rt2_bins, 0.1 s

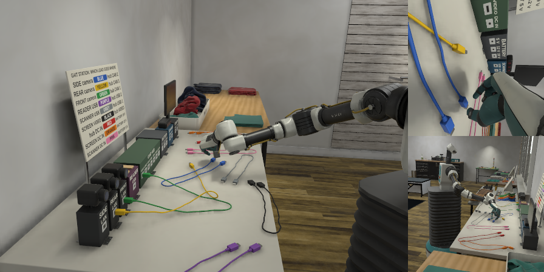R 298 -788 837, -50 -45 -74, 68 -73 -1, 12, tips 15 28 125, 16 65 125, 6 43 74, -10 40 66, -21 39 60. Base. Camera 895 439 1325, -39 -87 -28, -91 40 2

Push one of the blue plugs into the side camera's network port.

0 129 129 124 128 127 129 224 128 128 128 128 128 128 128 128 128 128 128 128 128 128 128 128 128 128
